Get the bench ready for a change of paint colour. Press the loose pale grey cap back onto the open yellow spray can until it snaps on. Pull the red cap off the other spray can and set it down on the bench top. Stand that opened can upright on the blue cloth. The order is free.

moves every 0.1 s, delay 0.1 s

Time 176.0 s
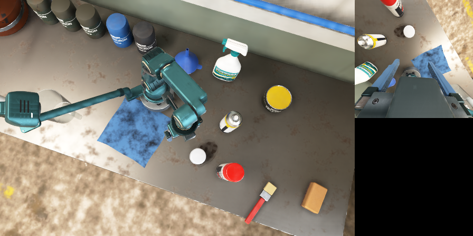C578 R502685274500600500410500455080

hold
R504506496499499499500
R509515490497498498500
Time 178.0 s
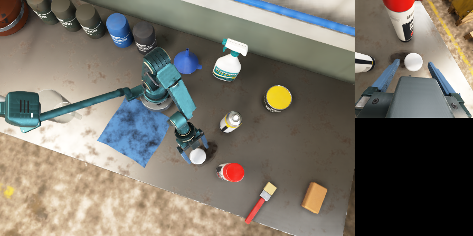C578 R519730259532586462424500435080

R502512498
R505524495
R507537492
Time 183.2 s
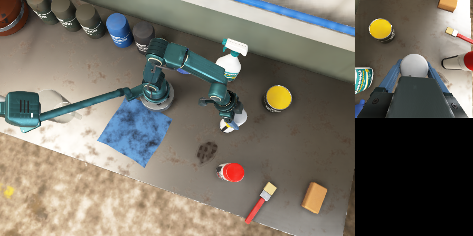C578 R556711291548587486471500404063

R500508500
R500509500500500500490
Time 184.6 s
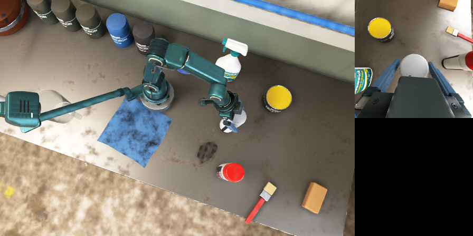C578 R556711291547587486471500404080

R498500501
R489500504
R476500507
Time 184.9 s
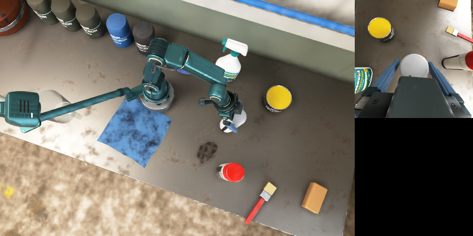C578 R555711291547587486471500404080

R461500509500501499500
R450500507500502499500
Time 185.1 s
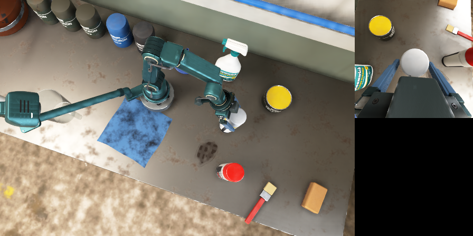C578 R551711292548587485471500404080

R446500495501507496500
R447499479501511494500
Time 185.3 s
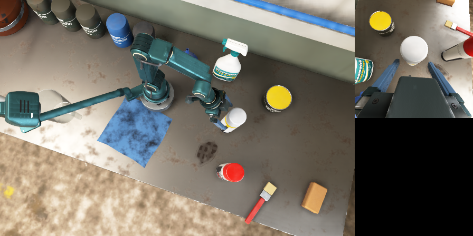C578 R543711293549586485470500405080

R456498461501515491500
R466497449500517490500
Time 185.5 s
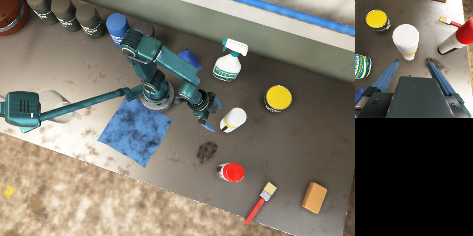C578 R534711290551584482464503407080

R480496440500516489500
R490496435499514488500
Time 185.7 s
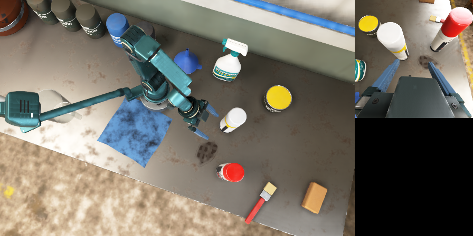C578 R529710281554581478455506411080

R500496434499510489500
R506496438498507489500
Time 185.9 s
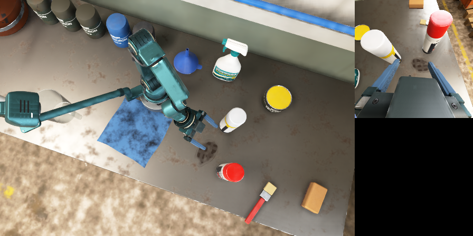C578 R528710271558577474449509414080

R509497449498504491500
R510498460498503493500
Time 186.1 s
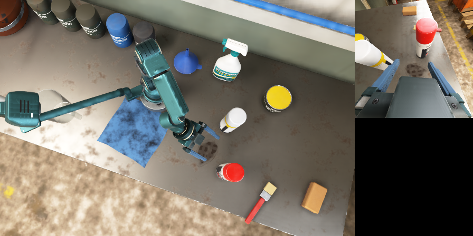C578 R529709261561574472447512416080

R507498475
R504499487499501498500
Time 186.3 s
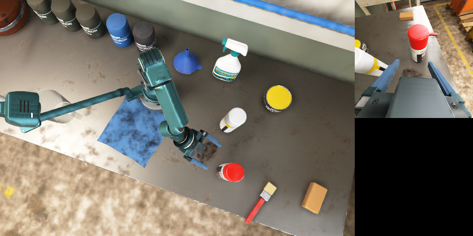C578 R531709255564571470446513417080

hold
hold
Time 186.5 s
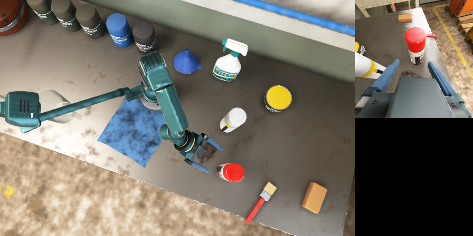C578 R532709253564570470446513417080

hold
hold
hold
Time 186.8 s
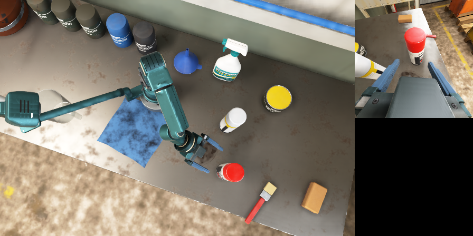C578 R532709253564570469446513417080

R510503493
R521506486
R532509479
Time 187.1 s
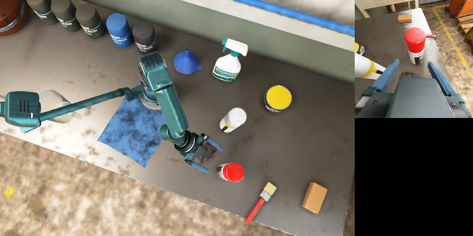C578 R532709253564570469446513417080

R537511477
R535510478500500499500
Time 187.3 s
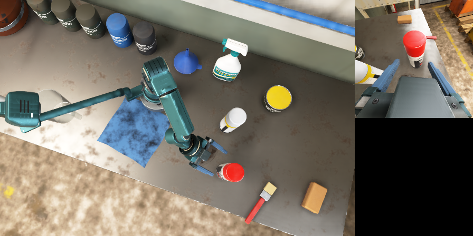C578 R537710250564570470446513417080

R529508482
R518504489
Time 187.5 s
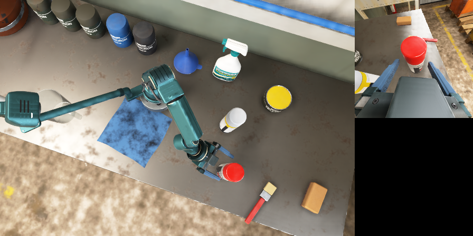C578 R543712246564570470446513417080

R509502494
hold
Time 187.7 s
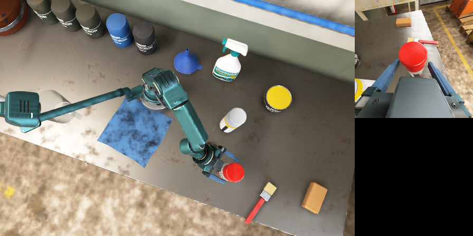C578 R547713243565570470446514417080

hold
hold
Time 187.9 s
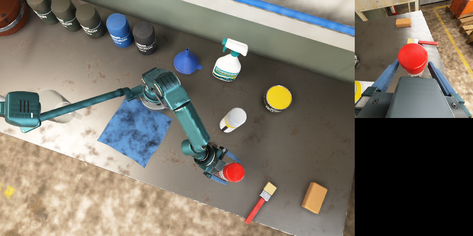C578 R547713243565570470446514417080

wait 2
R500500500500500500460
R500501500500500500460
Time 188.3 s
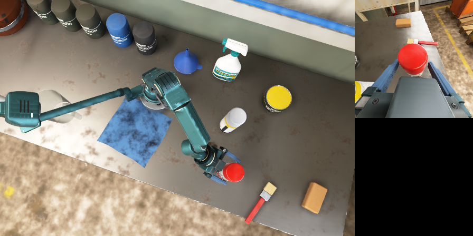C578 R548713243565570470446514417080

R500502500500500500460
R500503501501500500460
